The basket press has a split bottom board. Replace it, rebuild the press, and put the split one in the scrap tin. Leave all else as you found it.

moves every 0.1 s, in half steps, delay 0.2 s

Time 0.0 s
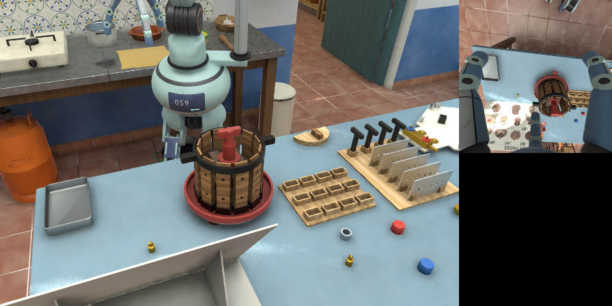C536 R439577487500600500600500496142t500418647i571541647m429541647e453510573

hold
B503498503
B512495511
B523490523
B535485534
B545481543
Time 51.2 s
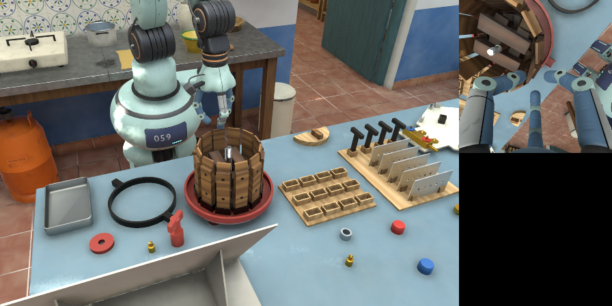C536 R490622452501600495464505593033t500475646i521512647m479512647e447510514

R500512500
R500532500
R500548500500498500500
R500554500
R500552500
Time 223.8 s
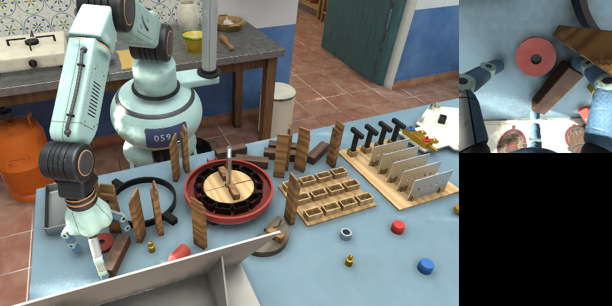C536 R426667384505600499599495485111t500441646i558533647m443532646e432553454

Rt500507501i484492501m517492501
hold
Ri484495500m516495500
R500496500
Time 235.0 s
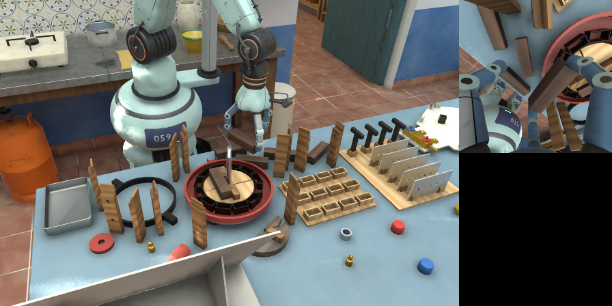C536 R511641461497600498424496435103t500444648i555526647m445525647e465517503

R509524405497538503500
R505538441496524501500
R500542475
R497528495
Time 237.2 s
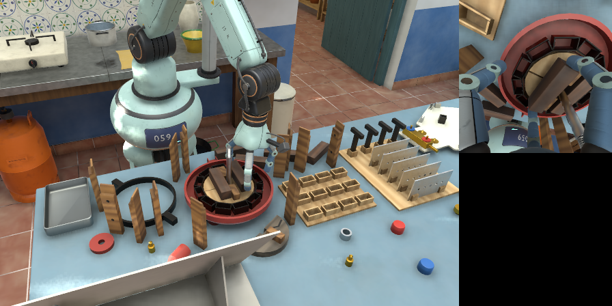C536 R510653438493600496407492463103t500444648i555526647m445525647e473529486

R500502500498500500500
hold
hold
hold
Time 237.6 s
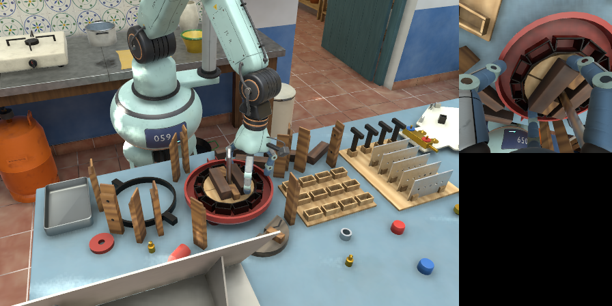C536 R510655438492600496407491463103t500444648i555526647m444525647e474531486

Ri485495500m515495500
Rt500496500i491499501m509499501
Rt500489499i502505501m499505501
Rt500485499i506511500m494511500
Ri508509500m492509500
Ri506508499m493509499
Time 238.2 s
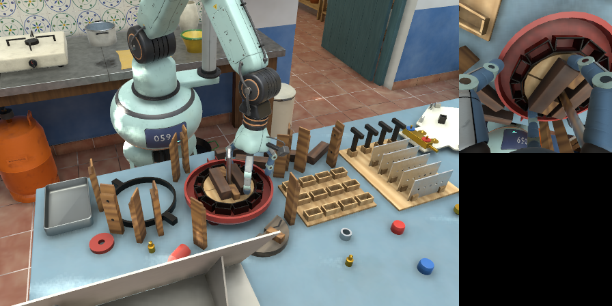C536 R510655438492600495407491463110t500437648i557528647m443527647e474530486

Ri503503499m497503499
hold
Ri499500500m501500500
Rm501500500
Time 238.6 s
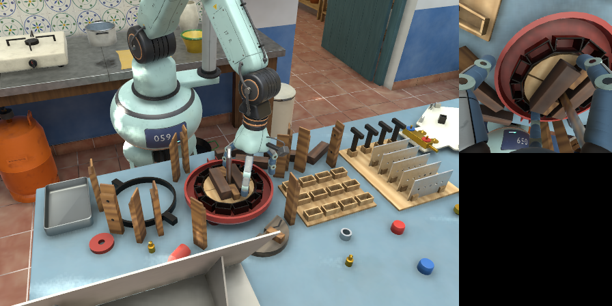C536 R510655438492600495407491463129t500429647i563536647m437536646e474530486

hold
hold
R500476500
R500448500t500499500i501500500m499500500
R500416500
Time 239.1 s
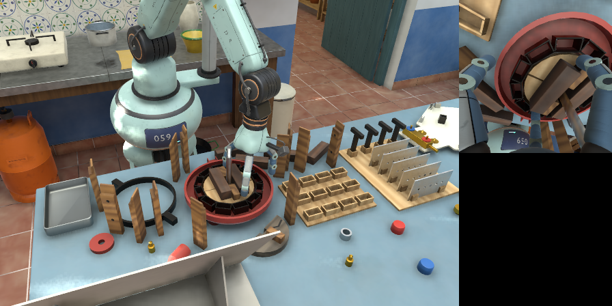C536 R510655438492600495407491463128t500428647i562536647m438536646e474530486

R497400505500494500500
R476410527504478499500
R454440553506458500500
R457480583506442499500
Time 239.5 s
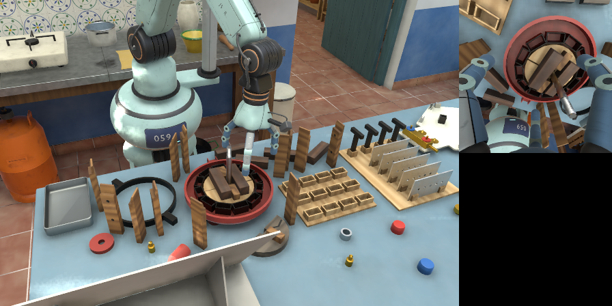C536 R509636439493600495409491459130t500427647i563536647m437536646e468523493

R474514606508430498500
R501530615508426498500
R525534613508428498500
R556538595507430496500
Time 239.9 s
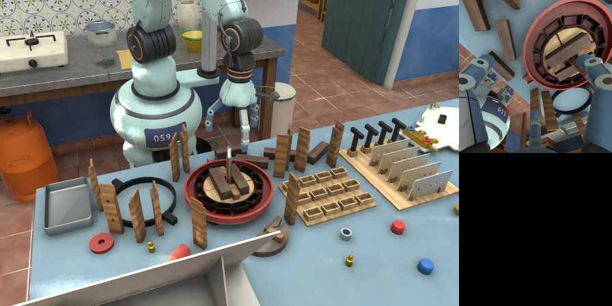C536 R502633455496600496431495428130t500427647i563536647m437536646e458514505

R572548570505436497500
R556574539503458497500
R526594514503482497500
R507584502
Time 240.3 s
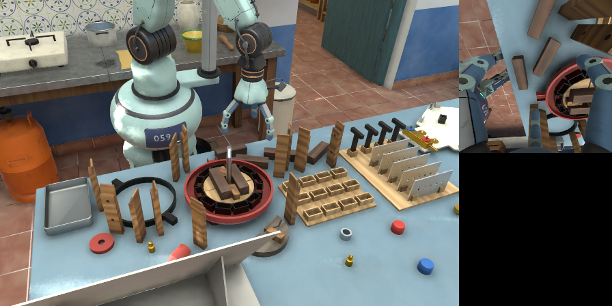C536 R512641476499600499477499403130t500427647i563536647m437536646e462515508

R502560500
R500532502500500498500
hold
hold
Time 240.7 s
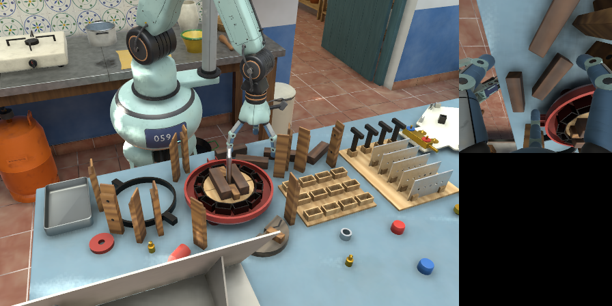C536 R515659478500600500485500401130t500427647i563536647m437536646e474522501

R500500498500500500500
R500504498
R500518500
R500532502t500506500i495497500m506497500
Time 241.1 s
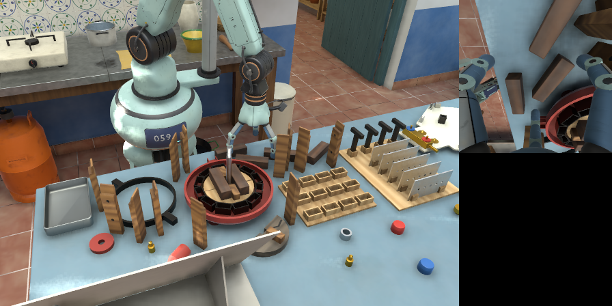C536 R515659478500600500485500401130t500427647i563536647m437536646e475523500

R500538500t500512500i490494500m511494500
R502534500i490494500m511494500
R500520500t500508500i490495500m509495500
Rt500504499i501502500m500501500
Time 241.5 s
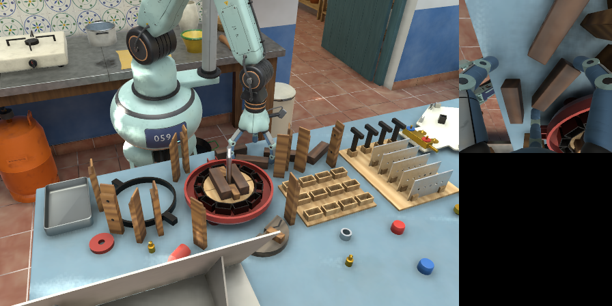C536 R515666478500600500485500401115t500435647i557533647m443533646e478526498

Rt500503500
Rt500494500i495499501m505498501
R500502500t500497501i489494501m511495501
Rt500502501i484491501m516491501
Rt500507501i483491501m517491501
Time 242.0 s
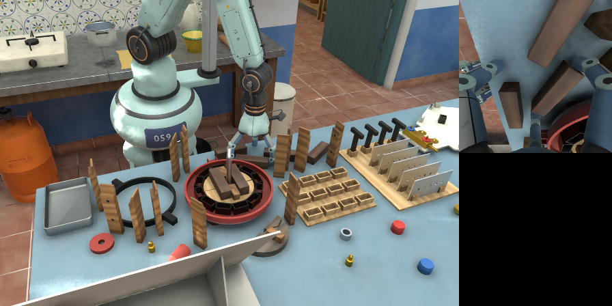C536 R515667478500600500485500401112t500440647i558533646m444532646e480527497

hold
Ri483494500
R500498502
R500480502
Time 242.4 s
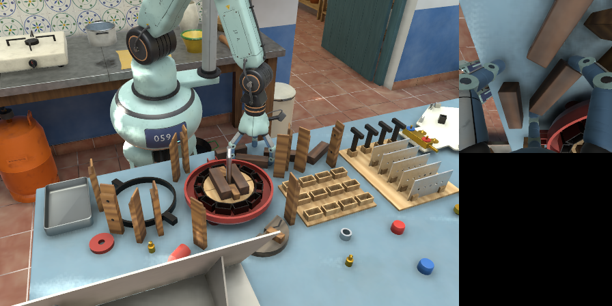C536 R515667478500600500485500401104t500443648i556527647m445527647e480527497

R498458500500496500500
R485434500500486500500
R468420496500476500500
R431434483500470500500
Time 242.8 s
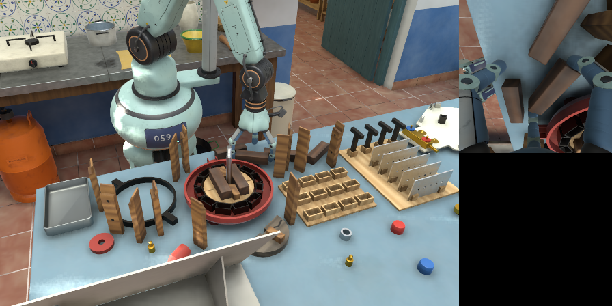C536 R515665478500600500485500401103t500444648i556526647m445525647e477525499

R402458465500466502500
R404468434500466502500
R424470406500466502500
R457476391499468502500
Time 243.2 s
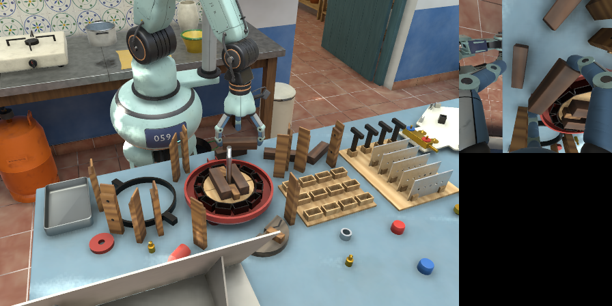C536 R505650475501600500504500400103t500444648i556526647m445525647e462516505

R486482390499470502500
R501496415499480502500
R507510449498490500500
R508510475
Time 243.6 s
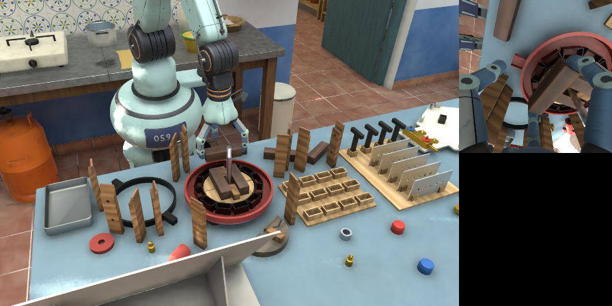C536 R491644456501600501529500404103t500444648i556526647m445525647e457516500

R504504491498498500500
hold
hold
hold
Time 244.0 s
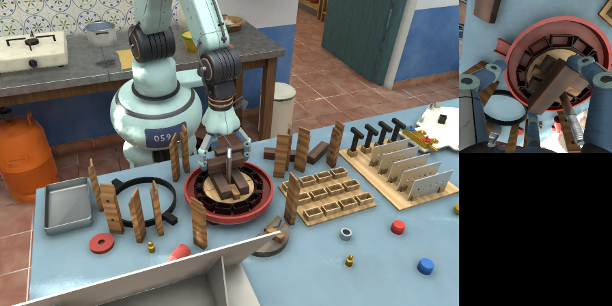C536 R492645445500600500536500407103t500444648i556526647m445525647e459519495

hold
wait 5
R500508500498500499500
R500514500
R500516500495500497500
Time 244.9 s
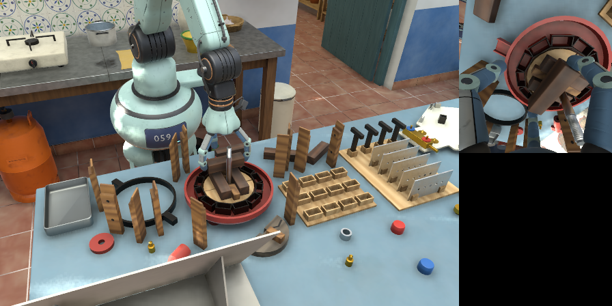C536 R492645445500600500536500407103t500444648i556526647m445525647e459519495

R500514500
R500508502
hold
R500500500m517497500
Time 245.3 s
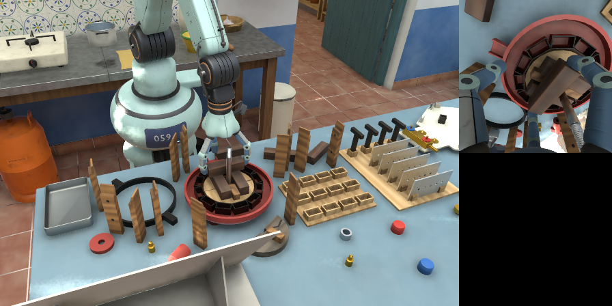C536 R492649445502600497536497407103t500444648i556526647m445525647e460520494

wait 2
Ri485495501m515495500
Rt500496500i490498501m510498501
Rt500489499i500504501m499504501
Rt500485499i507508500m494511500
Ri508509500m493511500
Ri507509499m493509499
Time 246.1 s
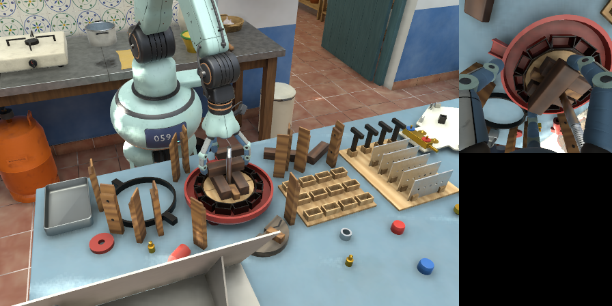C536 R492649445502600497536497407109t500437648i557527647m443526647e460520494

Rt500498499i502505499m497504499
Rm499501500
Ri499500500
hold
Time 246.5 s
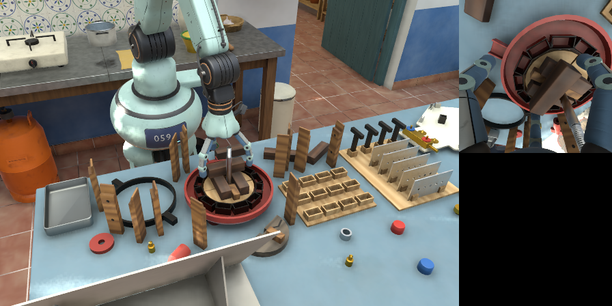C536 R492649445502600497536497407129t500429647i563536646m437537647e460520494

hold
hold
R500472500
R503444505t500499500i501500500
R517430533500494500500
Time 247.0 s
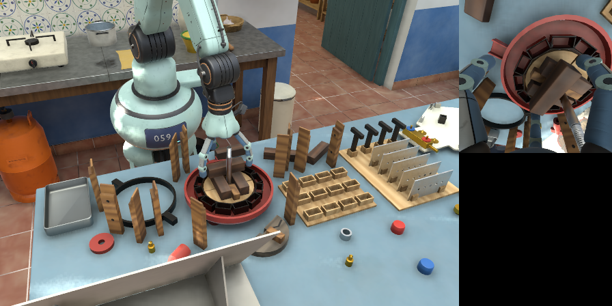C536 R492648446501600497536497407128t500428646i563536647m437536647e460520494

R533432566500486500500
R555450593500480502500t500499500
R574470603502478501500
R594480591502476501500
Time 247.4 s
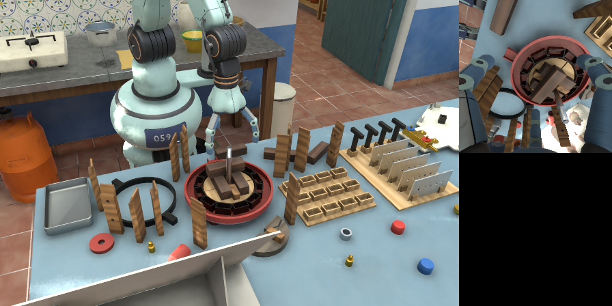C536 R498634455502600497542496410129t500427646i563536646m437536647e455514505

R607480580504476501500
R616478573504476501500
R620478572504476499500
R622480564504476499500
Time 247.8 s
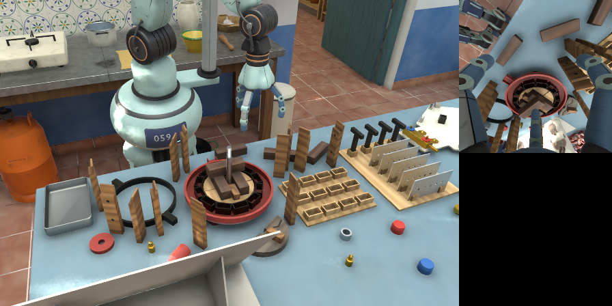C536 R515629472500600497556498417130t500427646i563536646m437536647e458513511

R625482551502476500500
R631490528502476500500
R626508507504478499500
R584560499502486500500
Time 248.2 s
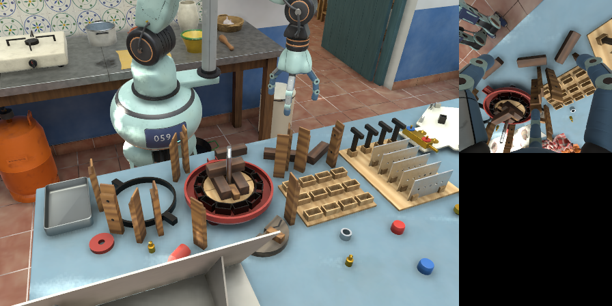C536 R542624486500600498570499429130t500427646i563536646m437536647e471517512

R539610498501492498500
R512632499
R502626500
R500602500
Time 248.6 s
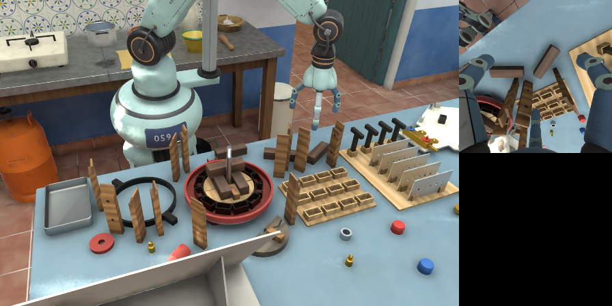C536 R560640487499600500578501437130t500427646i563536646m437536647e489528508

R500570498
R498536499
hold
hold
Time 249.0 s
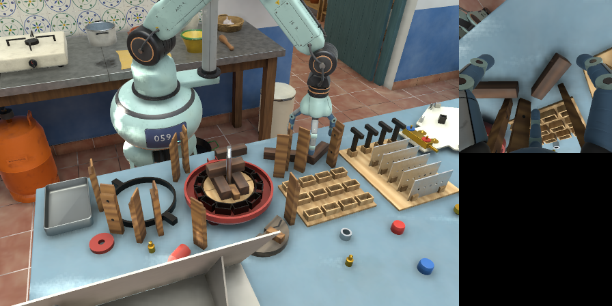C536 R560659487500600500578500437130t500427646i563536646m437536647e498537505

R500500500
R500504500
R500518500
R498532500t500507500i494497500m504497500
R498538500t500513500i489494500m510494500
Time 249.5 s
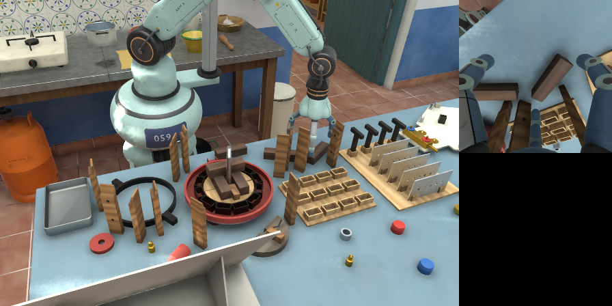C536 R560659487500600500578500437130t500427646i563536646m437536647e498538504

R498536500i489494500
R498522500t500508500i491495500m510495500
R500506500t500504500i501501500m499502500
Rt500503500m498502500
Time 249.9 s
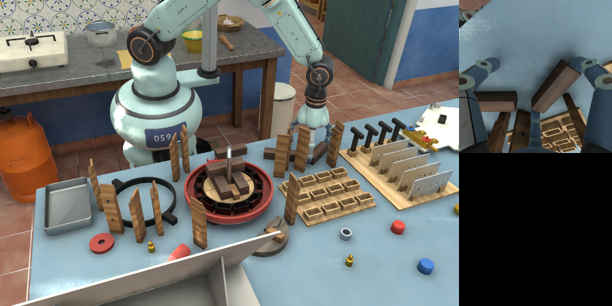C536 R560667487500600500578500437112t500437646i556532646m443532647e501542503

Rt500494501i494498501m505498501
Rt500497501i488494501m511494501
Rt500502501i483491500m516491500
Rt500507500i483492500m516492500
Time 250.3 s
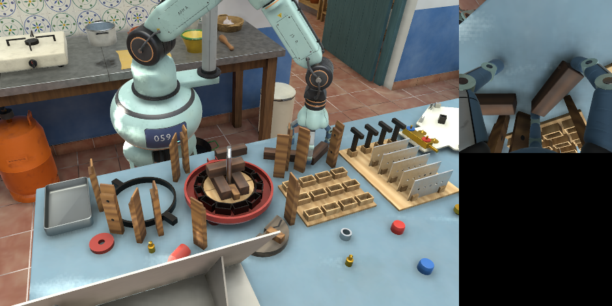C536 R560668487500600500578500437112t500438647i556531646m443532647e502542503

Rt500506500
hold
R500496500
R500478500
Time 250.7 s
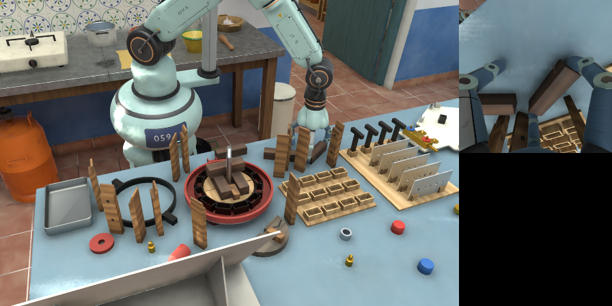C536 R560668487500600500578500437104t500443647i555526646m444527646e502542503

R500456500
R500426500500506500500
R498400500500510502500
R498382500500512502500
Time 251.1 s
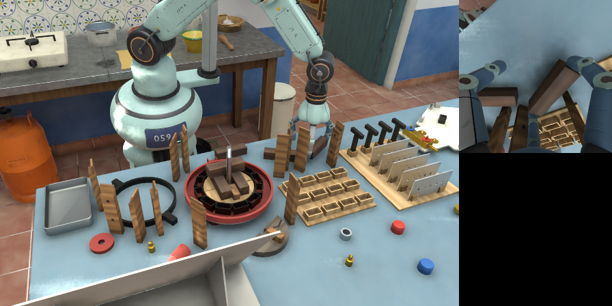C536 R560661487500600500577500437103t500444647i555526646m444527646e500539504

R500368498500514500500
R498366490500516500500
R491378473500516502500
R477422434500516502500
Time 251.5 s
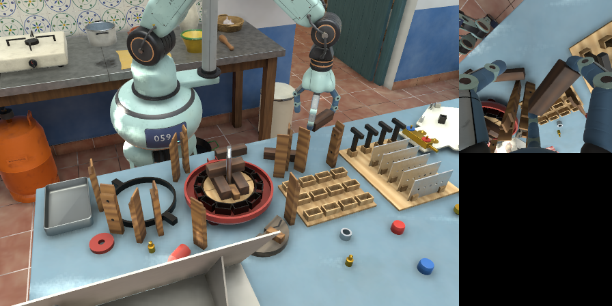C536 R560634486501600500571500429103t500444647i555526646m444527646e489528508

R461470398500518500500
R442508389500516500500
R425524393500516502500
R411530403499516502500
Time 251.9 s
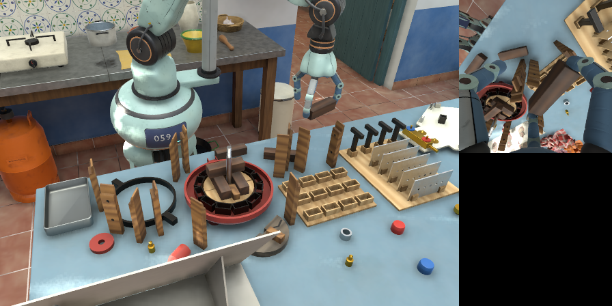C536 R553621470501600500561500421103t500444647i555526646m444527646e481524506

R402532410498514500500
R399532414498514500500
R396532417498514500500
R391532429498514500500
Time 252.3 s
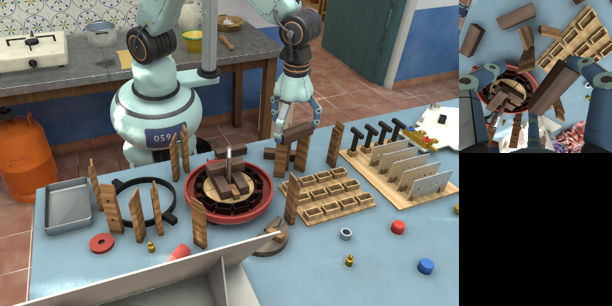C536 R533627449500600501552501415103t500444647i555526646m444527646e474524498

R384532443498514500500
R384538460499514502500
R395546477499514502500
R434550494499510502500
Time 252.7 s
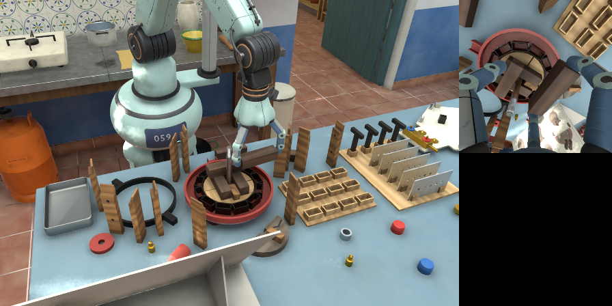C536 R509635435501600500542500409103t500444647i555526646m444527646e466523492

R472548503500506500500
R495530503
R499510502
hold
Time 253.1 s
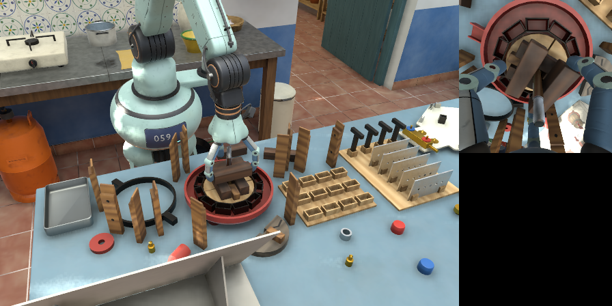C536 R497645434501600501536500407103t500444647i555526646m444526646e462524489

hold
hold
hold
hold
